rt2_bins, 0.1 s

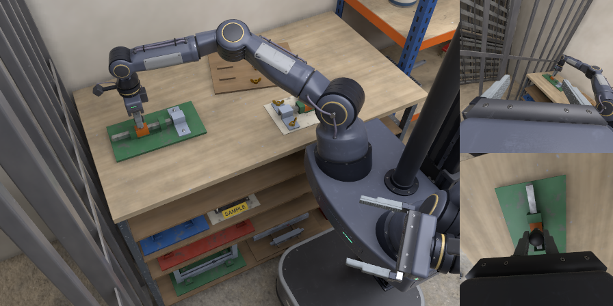R 546 -551 74, 1 1 -100, -12 -99 -1, 28. L 286 163 311, 69 -72 -7, -68 -68 30, 110. Base. Camera 635 415 1003, -24 -59 -77, -90 42 -4

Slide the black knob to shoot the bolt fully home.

0 121 129 128 128 128 128 255 128 128 128 128 128 128 0 128 128 128
